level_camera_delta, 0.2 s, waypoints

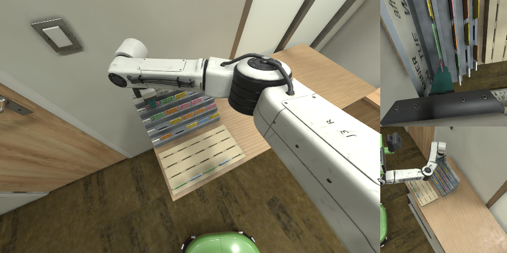R -168 456 355, 0 100 0, 44 0 -90, 1. Base. Head -4 62. Camera 595, 0 88 47, 100 0 0

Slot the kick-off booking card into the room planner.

R500502500501499499515 B499500500 E495499
